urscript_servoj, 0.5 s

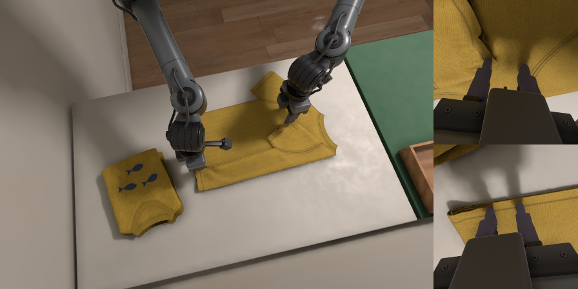R joints -15 -5 -12 88 28 -73 71, 315 -165 22, 0 0 -100, -100 -5 0, 32. L joints -17 22 -34 99 -23 -71 -27, 223 141 26, 1 0 -100, -100 -4 -1, 41. Torso joints 786. Base. Camera 536 -127 764, -33 4 -94, 21 98 -3
servoj([-0.2563, -0.0913, -0.2175, 1.5441, 0.4936, -1.2720, 1.2370]) # right
rq_move(169) # right
servoj([-0.2952, 0.3786, -0.5878, 1.7223, -0.3935, -1.2377, -0.4758]) # left
rq_move(143) # left
set_torso([0.786])
set_base([0.000, 0.000, 0.0000])

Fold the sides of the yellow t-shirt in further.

servoj([-0.3557, -0.0604, -0.2502, 1.6413, 0.4899, -1.2696, 1.2667]) # right
servoj([-0.3439, 0.4687, -0.7048, 1.7973, -0.2851, -1.2180, -0.4383]) # left
rq_move(156) # left
set_base([0.000, 0.000, -0.0002])
